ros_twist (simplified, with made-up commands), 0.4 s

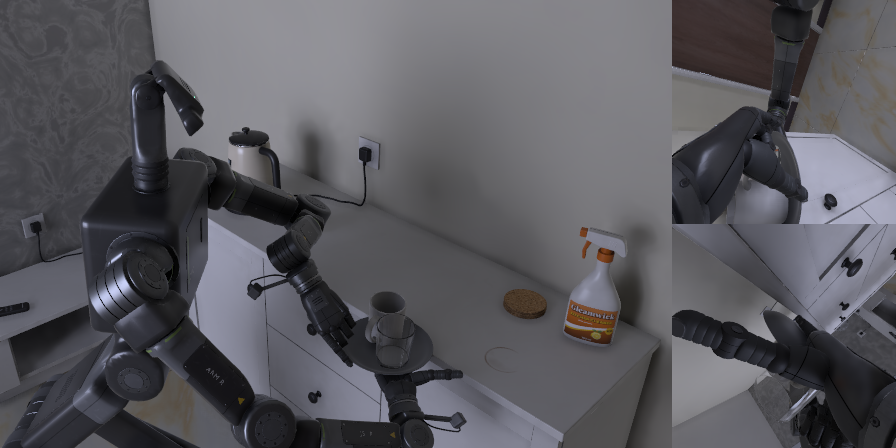R 496 3 78, -11 51 85, -11 85 -52, 96, tips 122 1 32, 34 148 90, 5 157 97, -23 148 93, -49 124 82. L 371 -9 55, 42 16 -90, -36 93 0, 71, tips 15 12 123, 15 -105 124, 6 -43 75, -10 -40 66, -21 -39 60. Camera 392 -1131 951, -2 88 -48, 100 3 0

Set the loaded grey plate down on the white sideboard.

right_twist: {linear: {x: 0.002, y: 0.004, z: -0.016}, angular: {x: 0.00, y: 0.00, z: 0.00}}
right_gripper: {position: 0.096}
right_thumb: {thumb_x: 0.000, thumb_y: 0.000, thumb_z: 0.000}
right_index: {index_x: 0.000, index_y: 0.000, index_z: 0.000}
right_middle: {middle_x: 0.000, middle_y: 0.000, middle_z: 0.000}
right_ring: {ring_x: 0.000, ring_y: 0.000, ring_z: 0.000}
right_little: {little_x: 0.000, little_y: 0.000, little_z: 0.000}
left_twist: {linear: {x: 0.047, y: 0.016, z: -0.069}, angular: {x: 0.00, y: 0.00, z: 0.00}}
left_gripper: {position: 0.071}
left_thumb: {thumb_x: 0.000, thumb_y: 0.000, thumb_z: 0.000}
left_index: {index_x: 0.000, index_y: 0.000, index_z: 0.000}
left_middle: {middle_x: 0.000, middle_y: 0.000, middle_z: 0.000}
left_ring: {ring_x: 0.000, ring_y: 0.000, ring_z: 0.000}
left_little: {little_x: 0.000, little_y: 0.000, little_z: 0.000}
